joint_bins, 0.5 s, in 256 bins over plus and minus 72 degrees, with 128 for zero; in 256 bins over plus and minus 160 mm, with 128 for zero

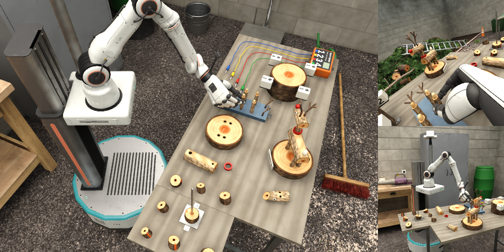R joints -20 39 118 88 -62 59, 715 40 938, 81 6 -58, 8 -100 0, 2, tips 21 48 176, 23 81 178, 9 61 97, -14 57 87, -30 57 78. Torso joints 595. Base. Camera 450 -933 2026, 0 60 -80, 100 -1 0

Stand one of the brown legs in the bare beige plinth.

131 117 135 152 119 124 0 128 128 128 128 128 128 128 129 124 128 129 125 127 129 124 128 128 128 128
